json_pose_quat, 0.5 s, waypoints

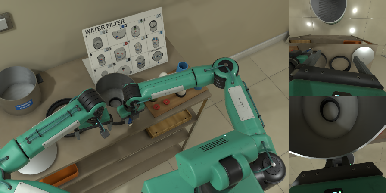R 537 40 90, 1 0 -100, 16 -99 1, 20. L 448 225 257, 0 0 -100, 0 100 0, 110. Base. Camera -99 349 1374, 48 -27 -84, -36 -93 10
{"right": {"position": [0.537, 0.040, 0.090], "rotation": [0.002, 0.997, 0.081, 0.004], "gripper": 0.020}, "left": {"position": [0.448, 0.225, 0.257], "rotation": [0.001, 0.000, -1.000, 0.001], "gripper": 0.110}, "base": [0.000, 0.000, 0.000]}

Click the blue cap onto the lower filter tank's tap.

{"right": {"position": [0.537, 0.040, 0.094], "rotation": [-0.001, 0.997, 0.081, 0.004], "gripper": 0.030}}
